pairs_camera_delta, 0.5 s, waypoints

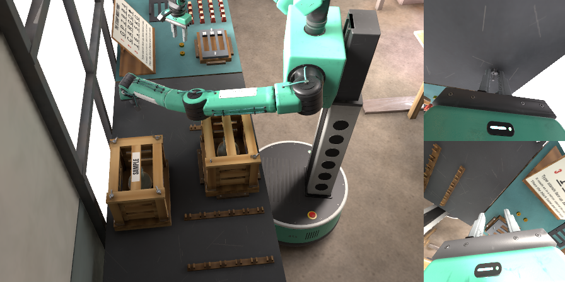R -140 -462 1931, 2 63 77, -83 -42 36, 44. L -359 -189 2040, -6 25 97, -98 15 -10, 17. Base. Camera 1472, -2 -63 -77

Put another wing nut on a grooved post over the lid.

R: position x=+0 y=+0 z=+0 rotation rx=+0.0 ry=+0.0 rz=+0.1 | L: position x=+5 y=-8 z=-19 rotation rx=-0.2 ry=+0.0 rz=+0.3 grip=-17 | base forward=+0 left=+0 turn_left=+0.0
